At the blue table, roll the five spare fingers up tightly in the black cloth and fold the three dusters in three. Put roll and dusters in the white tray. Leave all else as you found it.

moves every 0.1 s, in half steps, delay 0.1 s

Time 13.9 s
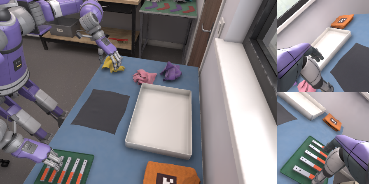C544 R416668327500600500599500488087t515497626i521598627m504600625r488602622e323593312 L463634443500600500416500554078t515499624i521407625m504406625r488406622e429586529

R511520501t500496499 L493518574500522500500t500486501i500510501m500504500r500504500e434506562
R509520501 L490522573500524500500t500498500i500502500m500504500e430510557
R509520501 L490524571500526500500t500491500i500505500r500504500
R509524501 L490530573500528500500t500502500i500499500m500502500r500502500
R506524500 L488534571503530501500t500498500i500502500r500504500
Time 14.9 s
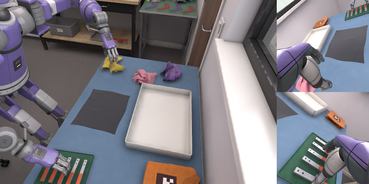C544 R420679328500600500599500487093t515493624i521601625m504601625r488602622e336590309 L458647477500600499447501585060t515490625i521416625m504414625r488415622e398588553

Lt500503500i500499500m500502500
R500500500
hold
Li500499500
R497504499499500498500
R497508499499500496500
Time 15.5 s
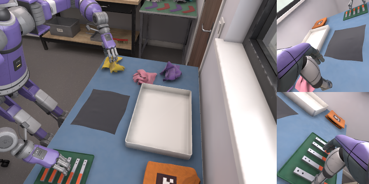C544 R420679328500600500599500487093t515493624i521601625m504601625r488602622e336590309 L458647478500600500448501585060t515491625i521416625m504416625r488415622e397588553

R496512499
R497512499499500498500
R497512499499500498500
R500510500
R500510500
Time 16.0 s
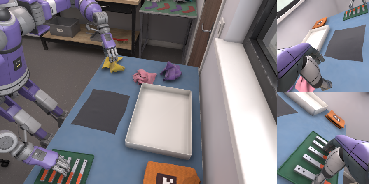C544 R419681327502600499599498487093t515493624i521601625m504601625r488602622e336590309 L458647478500600500448501585060t515491625i521416625m504416625r488415622e397588553

R500512500
R500512500
R500512500
R500510500
R500510500
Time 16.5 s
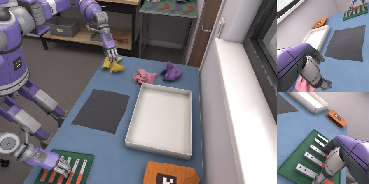C544 R419684327502600499599498487093t515493624i521601625m504601625r488602622e339590309 L458647478500600500448501585060t515491625i521416625m504416625r488415622e397588553

R500510500e514494497
R500500500e498498501
R497498497t502502500
hold
hold
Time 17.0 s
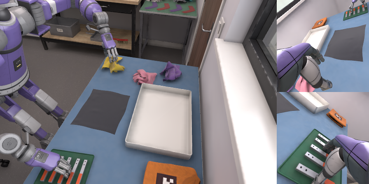C544 R419685328502600500599498487093t515493624i521601625m504601625r488602622e340590309 L458647478500600500448501585060t515491625i521416625m504416625r488415622e397588553

Rt500499500
hold
hold
hold
R500502500
hold
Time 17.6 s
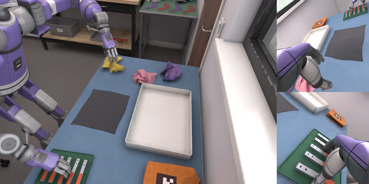C544 R419685327502600499599498487093t515493624i521601625m504601625r488602622e340590309 L458647478500600500448501585060t515491625i521416625m504416625r488415622e397588553

R500502500
R500502500
hold
hold
hold
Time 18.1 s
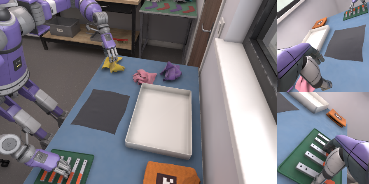C544 R419686327502600499599498487093t515493624i521601625m504601625r488602622e340590309 L458647478500600500448501585060t515491625i521416625m504416625r488415622e397588553

Rt500506500i500493500m500494500r500495500
Rt500511500i500488500m500489500r500489500
Rt500512500i500488500m500488500r500488500
Rt500511500i500495500m500489500r500489500
Rt500505500i500495500m500495500r500495500
Rt500502500i500499500m499500500r500497500
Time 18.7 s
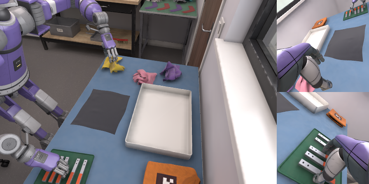C544 R419686327502600500599498487067t515505624i521588625m504586625r488587622e340590309 L458647478500600500448501585060t515491625i521416625m504416625r488415622e397588553

Rt500506500i500496500m500499500
Rt500512500i500494500m500497500
Rt501519499i500490500m500495499r500499500
Rt501518498i500490499m500494499
Rt500494500i500504500m500501500
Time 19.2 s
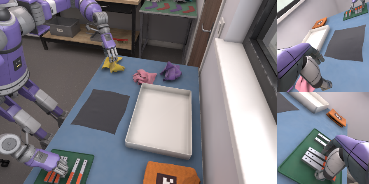C544 R419686327502600500599498487047t516518624i521579625m504582625r488585622e340590309 L458647478500600500448501585060t515491625i521416625m504416625r488415622e397588553

Rt499495501i500500501m500496501r500495500
Ri500500501m500491501r500489500
Rt500499500i501500500m500488500r500488500
Rt500502500i500498500m500500499r500493500
Rt500509499i500494499m500502499r500496500
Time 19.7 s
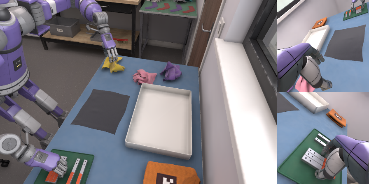C544 R419685327502600499599498487044t515516624i521579626m504572625r488574622e340590309 L458647478500600500448501585060t515491625i521416625m504416625r488415622e397588553

Rt501515498i500490499m500500499
Rt501519496i500490498m500497499
Rt501515497r500497499
Rt501516497i500490499m500496500r500496499
Rt500516497
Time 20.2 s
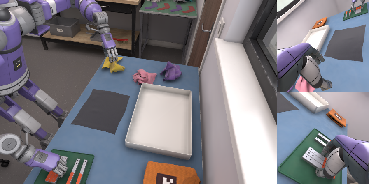C544 R419686327502600499599498487037t516522624i521574625m504574624r488572622e340590309 L458647478500600500448501585060t515491625i521416625m504416625r488415622e397588553

hold
Ri499491498
hold
hold
Ri500491498
hold
hold
hold
hold
hold
hold
hold
hold
hold
hold
hold
Rt500516496m501496499
hold
hold
hold
Rt499516497
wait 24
Rm500496498
hold
Rm500496499
hold
Rm500496499
hold
hold
hold
hold
hold
Rr501497500
hold
R500496500
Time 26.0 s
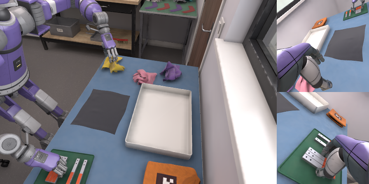C544 R419686327502600500599498487037t515521624i521573625m504573624r488572622e340590309 L458647478500600500448501585060t515491625i521416625m504416625r488415622e397588553

R500492500
R502486499r500496499
R500484500
R500482500
R500480500r500497499
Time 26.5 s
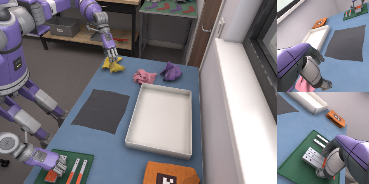C544 R419683327502600499599498487037t515521624i521573625m504573624r488572622e338590309 L458647478500600500448501585060t515491625i521416625m504416625r488415622e397588553

R500480500
R501486502
R501492502
hold
Rt500517496
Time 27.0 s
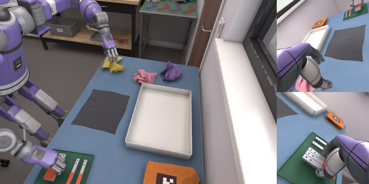C544 R419679328502600499599498488037t515521624i521573625m504573624r488572622e335590309 L458647478500600500448501585060t515491625i521416625m504416625r488415622e397588553

hold
hold
hold
hold
hold
R500500500
hold
hold
hold
Rt501517496
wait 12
R503496508
R507494515
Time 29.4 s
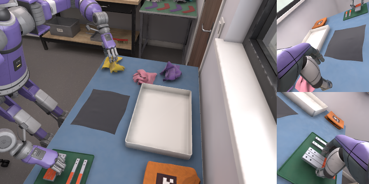C544 R419679327502600499599498487037t515521624i521573625m504573624r488572622e335590309 L458647478500600500448501585060t515491625i521416625m504416625r488415622e397588553

R512488530
R518482547500502500500t500517496
R522480560e551480496
R526484567502502499500
R527490569
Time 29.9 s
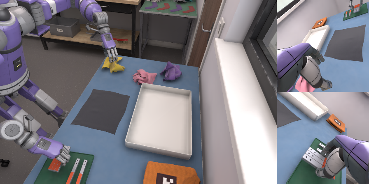C544 R423676337502600500599498486037t515521624i521573625m504573624r488572622e342588309 L458647478500600500448500585060t515491625i521416625m504416625r488415622e397588553

R526496572500502500500
R526498572e591486514
R526498572500502500500e593484520
R526500572e594492528
R525500574e597490537
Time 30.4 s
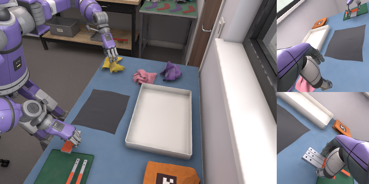C544 R430675356502600500599498485037t515521624i521573625m504573624r488572622e365584311 L458647478500600500448500585060t515491625i521416625m504416625r488415622e397588553

R525500576500502500500e594492541
R526500573e584500544
R526502573500502500500m500496499
R525500574
R524500572500502500500
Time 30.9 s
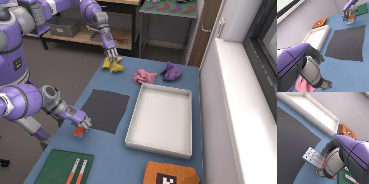C544 R437675375502600500599498483037t515521624i521573625m504573624r488572622e389584322 L458647478500600500448500585060t515491625i521416625m504416625r488415622e397588553

R524500572
R523502570e544534544
R520500561e524552528
R509500535e505544509
R503500509502500499500r501498500
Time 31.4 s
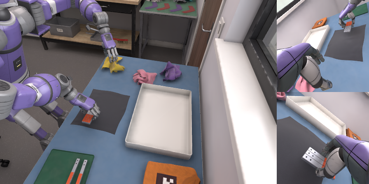C544 R443676394502600499598498482037t515521624i521573625m504573624r488572622e402591334 L458647478500600500448500585060t515491625i521416625m504416625r488415622e397588553

hold
hold
Rr500497499
hold
hold
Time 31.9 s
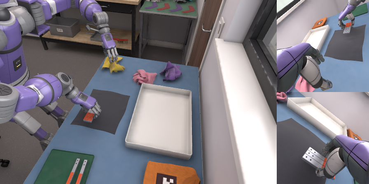C544 R443676395502600500598498482037t515521624i521573625m504573625r488572622e402594334 L458647478500600500448500585060t515491625i521416625m504416625r488415622e397588553

hold
R501500502r500498500
hold
hold
Rr500497499
hold
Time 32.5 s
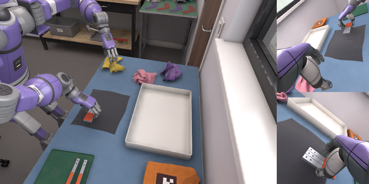C544 R444676395502600500598498482037t515521624i521573625m504573625r488572622e402594334 L458647478500600500448501585060t515491625i521416625m504416625r488415622e397588553

hold
Rr500498500
hold
hold
Rr500497499
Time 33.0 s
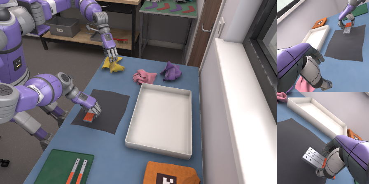C544 R444676395502600500598498482037t515521624i521573625m504573625r488572622e402594334 L458647478500600500448501585060t515491625i521416625m504416625r488415622e397588553

hold
hold
hold
Rr501498500
hold
hold
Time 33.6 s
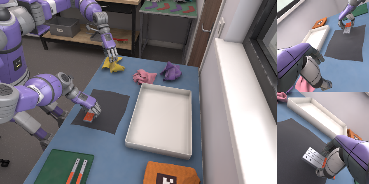C544 R444676395502600500598498482037t515521624i521573625m504573625r488572622e402594334 L458647478500600500448501585060t515491625i521416625m504416625r488415622e397588553

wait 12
Rr500497500
hold
hold
Rr500496499
hold
hold
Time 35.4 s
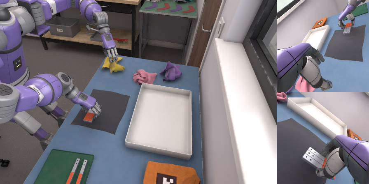C544 R444676395502600500598498482037t515521624i521573625m504573625r488572622e402594334 L458647478500600500448501585060t515491625i521416625m504416625r488415622e397588553

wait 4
B500504500
B500511500
B500518500
B500524500
B500529500
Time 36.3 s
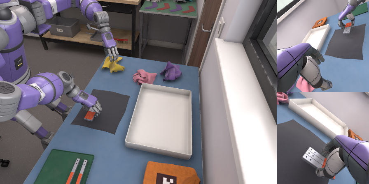C544 R444676399502600500598498482037t515521624i521573625m504573625r488572622e403594338 L459647481500600500448500585060t515491625i521416625m504416625r488415622e398588557

B500533500
B500534500
B500534500
B500532500
B500529500
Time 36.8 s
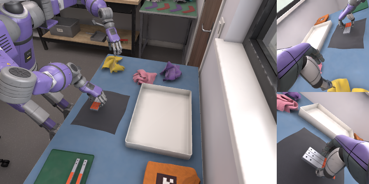C544 R449676416502600500598498482037t515521624i521573625m504573625r488572622e407594355 L463647498500600499448501585060t515491625i521416625m504416625r488415622e402588573

B500525500
B500519501
B500513501
hold
hold
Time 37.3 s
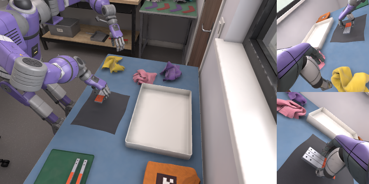C544 R452676428502600500598498482037t515521624i521573625m504573625r488572622e410594367 L466647510500600499448501585060t515491625i521416625m504416625r488415622e405588585

hold
B500501500
hold
hold
hold
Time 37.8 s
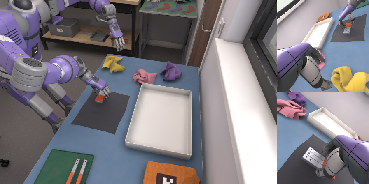C544 R452676428502600500598498482037t515521624i521573625m504573625r488572622e410594367 L466647510500600500448501585060t515491625i521416625m504416625r488415622e405588586

R497500492
R497500486
R496502476
R493502466500502500500
R493506460
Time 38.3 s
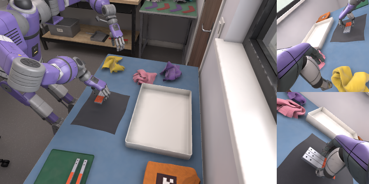C544 R451676426502600500598498482037t515521624i521573625m504573625r488572622e408593365 L466647511500600500448501585060t515491625i521416625m504416625r488415622e405588586

R493508460e479488480
R494512462498502501500e487482487
R494514470e491490490
R494522477e491504492
R497524484i500491499
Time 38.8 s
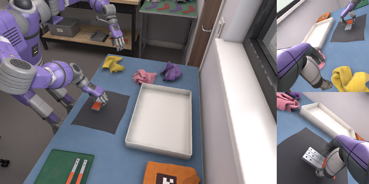C544 R449679416502600500598498481037t515521624i521573625m504573625r488572622e403591360 L466647511500600500448501585060t515491625i521416625m504416625r488415622e405588586

R497520491
R499512496
R499506498i500491498
hold
Rt501517496
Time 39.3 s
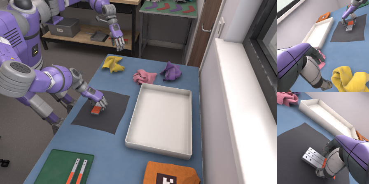C544 R448684413502600500598498480037t515521624i521573626m504573625r488572622e402593359 L466647511500600500448501585060t515491625i521416625m504416625r488415622e405588586

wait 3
Rt500517496
hold
R500500500
R500504500
R500506500
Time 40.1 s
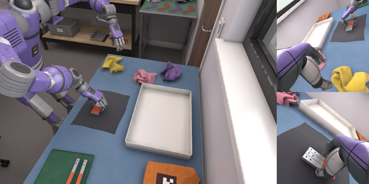C544 R448684413502600500598498480037t516521624i521573625m504573625r488572622e402593359 L466647511500600500448501585060t515491625i521416625m504416625r488415622e405588586

R501506502
R501504502
R500506500
R500506500
R500506500e503500501
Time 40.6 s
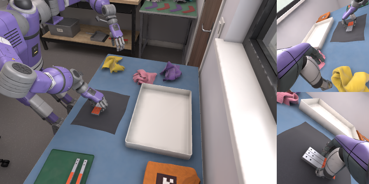C544 R449685413502600500598498480037t516521624i521573625m504573625r488572622e403594360 L466647511500600500448501585060t515491625i521416625m504416625r488415622e405588586

R500506500e506496504
R500504500e506496504
R500506500t501518496i500490498m500495499r500497499e503500503
R500508500e503502503
R500500500e499500498
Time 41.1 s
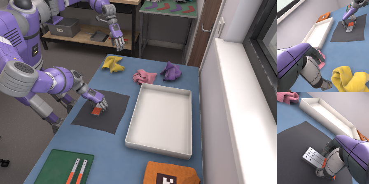C544 R449686414502600499598498481037t516521624i521573625m504573624r488572622e404594361 L466647511500600500448501585060t515491625i521416625m504416625r488415622e405588586

hold
Rr500498500
hold
hold
Rr500497499
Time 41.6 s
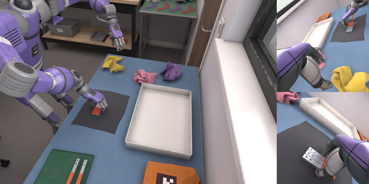C544 R449686414502600500598498481037t516521624i521573625m504573625r488572622e404594361 L466647510500600500448501585060t515491625i521416625m504416625r488415622e405588586

hold
hold
hold
Rr500498500
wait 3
Rt500515497i500492499m500497500r500499499
Rt500505499i500498499m500501500r500503500
Rt499496500i500504500m500505500r500506500
Rt499493500i500505500m500505500r500507500
Rt499493500i500504500m500504500
Rt500494500r500502500
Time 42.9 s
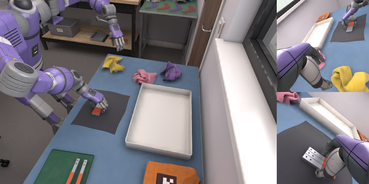C544 R449686414502600500598498480044t515518624i521577625m504577625r488577622e404594361 L466647511500600500448501585060t515491625i521416625m504416625r488415622e405588586

Rt500496500
hold
Rt500499500
Rt500501500
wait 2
R500492500t500502500
R500484500
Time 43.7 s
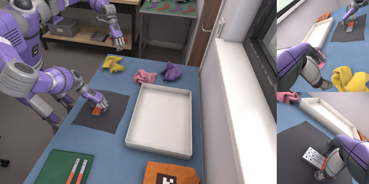C544 R449686414502600500598498480051t515513624i521579625m504579625r487580622e404594361 L466647511500600500448501585060t515491625i521416625m504416625r488415622e405588586

R500468500
R499456498t500499500i500501500m500501500r500501500
R499448490
R496444480500498500500t500497500i500503500m500503500r500503500
R495448472t500497500r500503500
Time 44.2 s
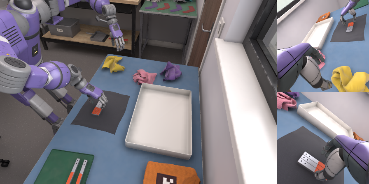C544 R448676412502600500598498481051t515514624i521580625m504580625r487580622e401588358 L466647511500600500448501585060t515491625i521416625m504416625r488415622e405588586

R494458468
R495470472t500498500i500502500m501502500r500502500
R496482482
R499494492
hold
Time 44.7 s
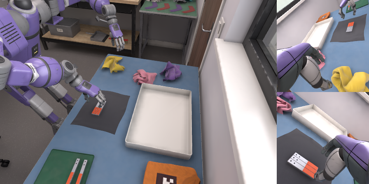C544 R447667406502600500598498481058t515511624i521583625m504583625r487584622e393580353 L466647510500600500448501585060t515491625i521416625m504416625r488415622e405588586

hold
R500500500
hold
R502498493
R504496475496500499500
R508494453489502499500
R510488429485506501500
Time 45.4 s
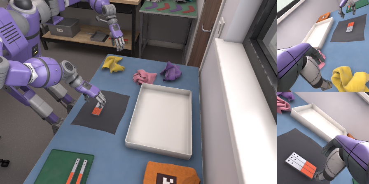C544 R448667403502600498598498481058t515511624i521584625m504584625r487584622e391580352 L466647511500600500448501585060t515491625i521416625m504416625r488415622e405588586

R511482406482508504500
R508476386480510504500
R503470370478512505500e443472481
R495464356478514505500e435472482
R484462349479516507500e429478482
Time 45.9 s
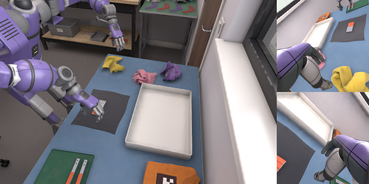C544 R449662376499598482597497474058t515511624i521584625m504584625r487584622e379574347 L466647511500600499448501585060t515491625i521416625m504416625r488415622e405588586

R470464348484516509500e420492482
R460468355490516509500e419502485
R451478365495514510500e415516486
R445486379501510508500e417528490
R446500400506508506500e424542494
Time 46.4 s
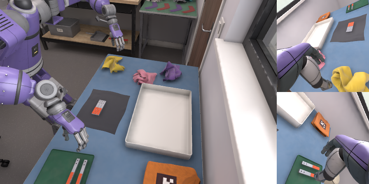C544 R440653337488595472592500461058t515511624i521584625m504584625r487584622e358573343 L466647510500600499448501585060t515491625i521416625m504416625r488415622e405588586

R450514420509504503500e437550500
R458528438513498502500e449560500
R471538457516494499500e461566502
R485544475518490496500e474570504 Le500502500
R504544492516486492500e485568507
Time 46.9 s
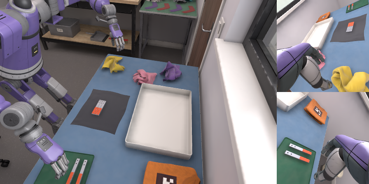C544 R428658317485598483592507461058t515511624i521584625m504584625r487584622e341587342 L466647511500600500448500585060t515491625i521416625m504416625r488415622e405588586

R517544507514484491500e499570509
R528542516513482489500e509564510 Le499500498
R535538522511482490500e516558510
R535530522510482491500e518546509
R537520522507484489500e520538508
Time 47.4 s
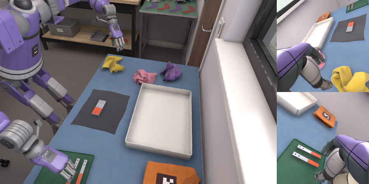C544 R433669319495600496597504475058t515511624i521584625m504584625r487584622e342605344 L466648510500600500448500585060t515491625i521416625m504416625r488415622e405588586

R532516521504488492500e517528507
R525512517502490493500e515520506
R516506511503494495500e509512503
hold
R501502502
